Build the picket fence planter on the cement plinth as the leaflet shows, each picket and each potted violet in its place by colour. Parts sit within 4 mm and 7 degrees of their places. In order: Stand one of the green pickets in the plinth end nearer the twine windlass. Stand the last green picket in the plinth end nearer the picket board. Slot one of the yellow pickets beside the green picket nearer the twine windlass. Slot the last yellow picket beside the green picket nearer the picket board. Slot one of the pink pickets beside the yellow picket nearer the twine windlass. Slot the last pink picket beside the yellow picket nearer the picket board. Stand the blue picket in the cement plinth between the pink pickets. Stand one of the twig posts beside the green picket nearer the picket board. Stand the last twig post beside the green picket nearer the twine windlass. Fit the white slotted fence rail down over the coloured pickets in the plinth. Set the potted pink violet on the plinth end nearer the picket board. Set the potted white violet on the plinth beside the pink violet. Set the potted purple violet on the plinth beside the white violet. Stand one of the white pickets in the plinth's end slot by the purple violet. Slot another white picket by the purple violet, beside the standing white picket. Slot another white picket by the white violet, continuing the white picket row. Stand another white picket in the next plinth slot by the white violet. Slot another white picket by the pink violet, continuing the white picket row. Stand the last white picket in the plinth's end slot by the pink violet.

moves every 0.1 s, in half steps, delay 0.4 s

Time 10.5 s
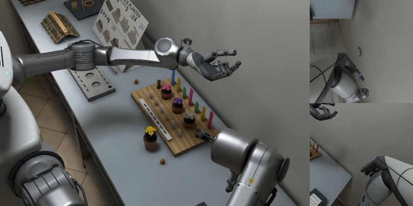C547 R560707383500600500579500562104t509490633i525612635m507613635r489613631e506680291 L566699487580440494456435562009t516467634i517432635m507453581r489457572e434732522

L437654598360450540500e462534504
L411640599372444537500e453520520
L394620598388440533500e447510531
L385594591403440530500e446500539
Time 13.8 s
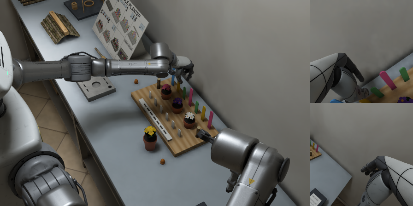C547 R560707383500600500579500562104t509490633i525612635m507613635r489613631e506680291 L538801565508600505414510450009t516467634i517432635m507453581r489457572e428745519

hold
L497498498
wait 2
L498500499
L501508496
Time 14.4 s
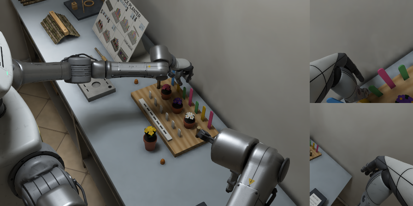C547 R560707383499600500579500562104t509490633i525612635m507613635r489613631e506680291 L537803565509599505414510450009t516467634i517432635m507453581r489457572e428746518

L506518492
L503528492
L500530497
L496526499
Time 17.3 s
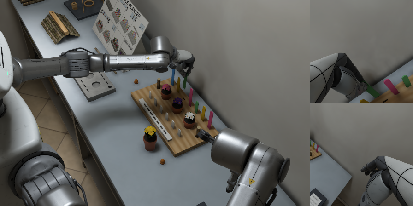C547 R560707383499600500579500562104t509490633i525612635m507613635r489613631e506680291 L537787564509599506414511450000t518455633i518443635m507453574r489456565e426743523

L400498550t505461477e419504532
L400500550497498500500t505461477m500499498r500498499e417500528
L399500552t505461477
L399498552t505461477
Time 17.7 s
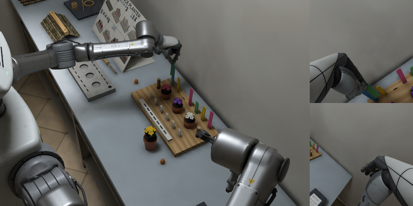C547 R560707383499600500579500562104t509490633i525612635m507613635r489613631e506680291 L520778573509599506414511450000t518455633i518443635m507453570r489455562e411741533

L399500552500500500500t504461477
L399500552t504461477
L400498550t504461477
L400498550t504461477
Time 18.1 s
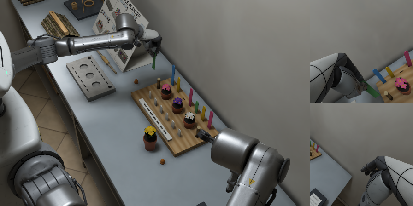C547 R560707383499600500579500562104t509490633i525612635m507613635r489613631e506680291 L499778584509599505414511449000t518455633i518443635m507451568r489453560e392742540

L403498550t504461477
L403498550t504461477
L401498549t504461477
L400498550500498500500t504461477
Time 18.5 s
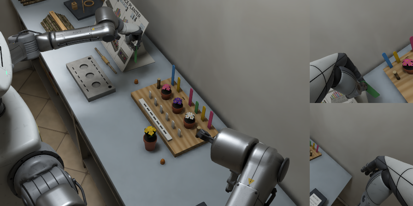C547 R560707383499600500579500562104t509490633i525612635m507613635r489613631e506680291 L478778595509599506414511449000t518455633i518443635m507451567r489453560e373740543

L400500550t504461477
L401500549t504461477
R497498498 L404504548t504461477
L404516548t504461477
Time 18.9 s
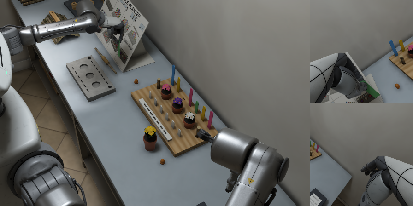C547 R560707383499600500579500562104t509490633i525612635m507613635r489613631e506680291 L457778606509599506414511449000t518455633i518443635m507451567r489453560e358735544

L412536544t504461477i509542472
L424558538499498502500t504461477
L442574527t504461477
L462586517t504461477
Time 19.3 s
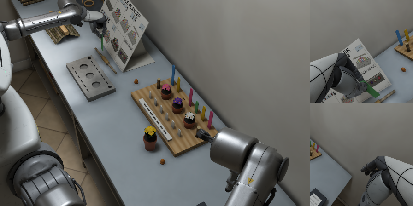C547 R560707383500600500579500562104t509490633i525612635m507613635r489613631e506680291 L437779617510599506415511449000t518455633i518443635m507451567r489453560e345730543

L480580507t504462477
L492562501t504462477
L497534498t504462477
L500512497t504462477
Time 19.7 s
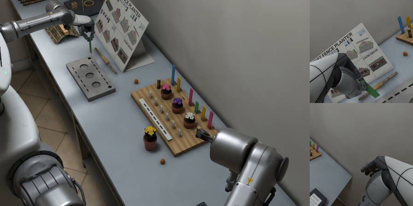C547 R560707383500600500579500562104t509490633i525612635m507613635r489613631e506679291 L422792625509599505415510448000t518455633i518443635m507451567r489453560e342732541

Lt504462477i509542471
Lt504462477
Lt504462477
Lt504462477
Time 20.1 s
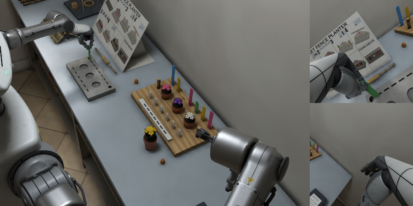C547 R560707383500600500579500562104t509490633i525612635m507613635r489613631e506679291 L420804626509599505415510448000t518455633i518443635m507451567r489453560e346738540

Lt504462477
L500496497501500498500t504462477
Lt503462477
Lt503462477
Lt503462477
Lt503462478
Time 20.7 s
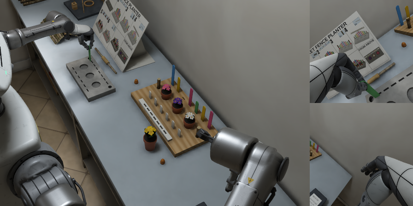C547 R560707383500600500579500562104t509490633i525612635m507613635r489613631e506679291 L420804626509599505415510448000t518455633i518443635m507451567r489453560e346738540

L501500498t503462478
L501502496502498497500t503462478
L502506494505496494500t503462478e492504494
L500508493506496492500t503462478
L502506494505498494500t503462478
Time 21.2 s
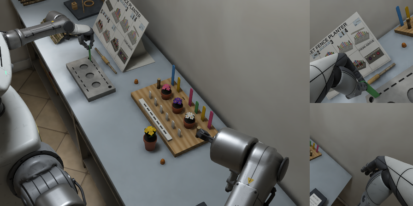C547 R560707383500600500579500562104t509490633i525612635m507613635r489613631e506679291 L420804626509599506415511448000t518455633i518443635m507451567r489453560e346738540

L501508496502498497500t503462478
L498508499t503462478
L498510499t503462478
L498508499t503462478
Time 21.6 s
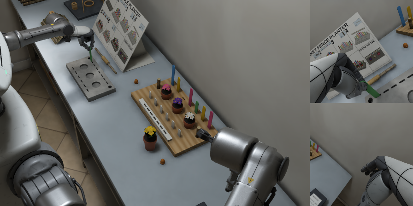C547 R560707383500600500579500562104t509490633i525612635m507613635r489613631e506679291 L421805625513599509417516447000t518455633i518443635m507451567r489453560e344739539

L500508500499500502500t503462478
L501508498498500503500t503462478
L503508500498500503500t503462478
L503508500496500505500t503462478
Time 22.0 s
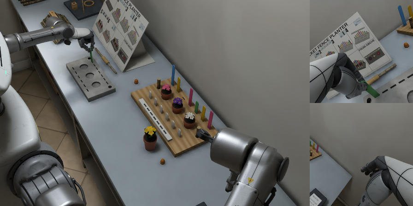C547 R560707383500600500579500562104t509490633i525612635m507613635r489613631e506679291 L421808625514599510418517446000t518455633i518443635m507451567r489453560e344741538

L504506501498500506500t503462478
L502504501499500504500t503462478
Lt503462478
Lt503462478
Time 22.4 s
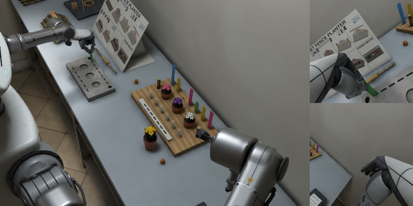C547 R560707383500600500579500562104t509490633i525612635m507613635r489613631e506679291 L422810625512599508417515446000t518455633i518443635m507451567r489453560e346742538

L497498498t503462478
Lt503462478
Lt501479491i504524488
L498500499t500501500i500501500
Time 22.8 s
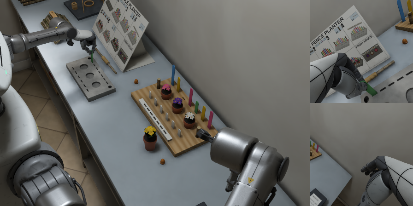C547 R560707383500600500579500562104t509490633i525612635m507613635r489613631e506679291 L422812625510599507417512446000t518455633i518443635m507451567r489453560e349742539

Li500499500
hold
Lt500500499i500500499
Li500500499
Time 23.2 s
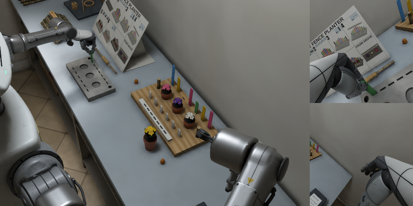C547 R560707383500600500579500562104t509490633i525612635m507613635r489613631e506679291 L422812625510599507417512446000t518455633i518443635m507451567r489453560e349742539

L500490497t499504500i499496500m500500501
L500472497t498509501i498490500m500500502r500502505
L498456499t498509501m500502507
L500448497i499495500m500501505r500501506
